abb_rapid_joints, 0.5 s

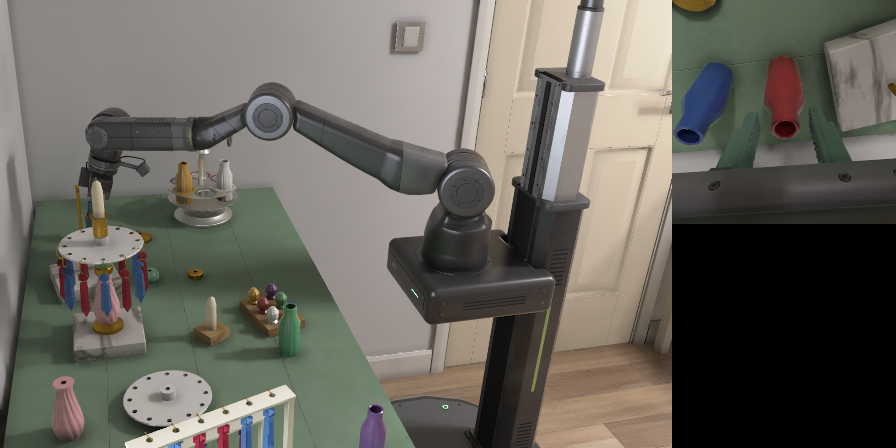R joints 19 79 14 5 72 -18, 825 -316 101, 26 0 -97, 3 100 0, 44. Torso joints 449. Base. Camera 785 1353 867, -28 -86 -43, -96 29 6
MoveAbsJ [19.2,79.4,14.4,4.9,72.0,-18.4], vmax, fine, tool0;
g_MoveTo 44.3;
Set_torso [449.1];
Set_base [0.0,0.0,0.0];

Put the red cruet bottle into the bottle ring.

MoveAbsJ [19.1,79.0,15.1,4.8,71.3,-18.4], vmax, fine, tool0;
g_MoveTo 0.0;
Set_base [-0.1,0.0,0.0];
